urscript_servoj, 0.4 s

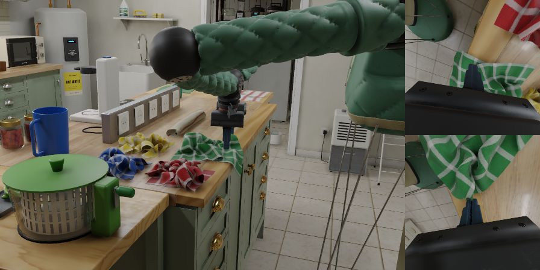R joints 83 49 -111 123 71 -71 -12, 590 -181 963, -1 0 -100, 100 -1 -1, 2. L joints 81 33 -108 123 70 -75 15, 550 27 973, 0 0 -100, 98 20 0, 0. Torso joints 859. Base. Camera 219 1317 1400, 30 -91 -28, -95 -32 2
servoj([1.4543, 0.8601, -1.9376, 2.1448, 1.2420, -1.2350, -0.2090]) # right
rq_move(251) # right
servoj([1.4200, 0.5810, -1.8901, 2.1494, 1.2266, -1.3078, 0.2614]) # left
rq_move(255) # left
set_torso([0.859])
set_base([0.000, 0.000, 0.0000])

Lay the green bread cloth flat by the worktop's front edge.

rq_move(255) # right
servoj([1.4093, 0.5507, -1.9357, 2.1221, 1.1967, -1.2715, 0.1340]) # left
set_base([0.000, 0.000, 0.0003])
